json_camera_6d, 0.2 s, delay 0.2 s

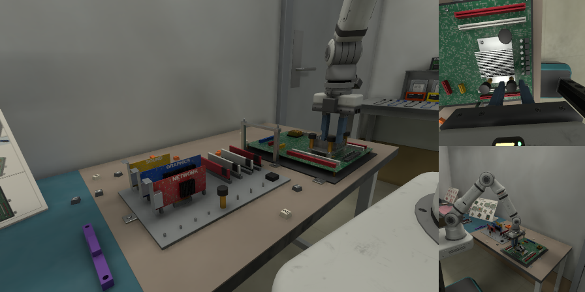R 319 -24 632, 3 95 31, 62 23 -75, 30. Base. Camera 268, -3 -95 -32
{"arm": {"position": [0.319, -0.024, 0.632], "rotation": [0.786, -0.218, 0.579, 0.618, 0.227, -0.753], "gripper": 0.030}, "base": [0.000, 0.000, 0.000]}

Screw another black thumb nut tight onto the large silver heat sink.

{"arm": {"position": [0.319, -0.024, 0.631], "rotation": [-0.074, -0.310, 0.948, 0.997, -0.056, 0.060], "gripper": 0.030}, "base": [0.000, 0.000, 0.000]}
